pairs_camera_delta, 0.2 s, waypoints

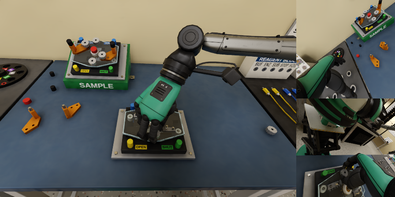R 20 85 366, -7 74 67, -64 48 -60, 17, tips 13 32 123, 24 63 125, 6 64 124, -10 40 63, -21 39 57. L -453 0 291, -6 73 69, 10 69 -72, 96, tips 15 12 123, 21 -106 124, 4 -106 125, -13 -107 122, -28 -104 102. Base. Head -16 32. Camera 379, 6 -73 -69

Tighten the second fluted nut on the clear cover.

R: position x=-1 y=+0 z=-1 rotation rx=-0.8 ry=+11.1 rz=+10.9 grip=-16 thumb thumb_x=+7 thumb_y=+39 thumb_z=-21 index index_x=-4 index_y=-21 index_z=-9 middle middle_x=+0 middle_y=-21 middle_z=-10 ring ring_x=+0 ring_y=+0 ring_z=-2 little little_x=+1 little_y=+1 little_z=-3 | L: position x=+0 y=+0 z=+0 thumb thumb_x=+0 thumb_y=+0 thumb_z=+0 middle middle_x=+0 middle_y=+0 middle_z=+0 | base forward=+0 left=+0 turn_left=+0.0 | head pan=-0.2 tilt=-0.1
